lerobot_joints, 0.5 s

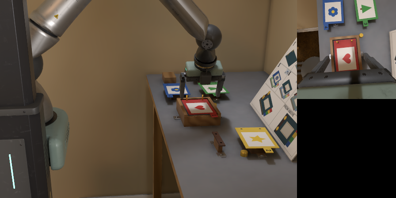R joints 79 37 -4 100 37 45 72, 201 -531 89, 39 -2 -92, -2 -100 1, 110. Torso joints 462. Base. Camera -1010 -226 535, 93 -10 -35, -11 -99 0
{"j1.pos": 78.7, "j2.pos": 37.3, "j3.pos": -4.3, "j4.pos": 99.9, "j5.pos": 36.8, "j6.pos": 44.8, "j7.pos": 72.0, "grip.pos": 100, "t1.pos": 461.9, "forward.pos": 0.0, "left.pos": 0.0, "turn_left.pos": 0.0}

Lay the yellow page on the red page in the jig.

{"j1.pos": 88.4, "j2.pos": 42.1, "j3.pos": -6.9, "j4.pos": 89.3, "j5.pos": 36.7, "j6.pos": 55.1, "j7.pos": 66.3, "grip.pos": 100, "t1.pos": 461.9, "forward.pos": 0.1, "left.pos": 0.0, "turn_left.pos": 0.0}
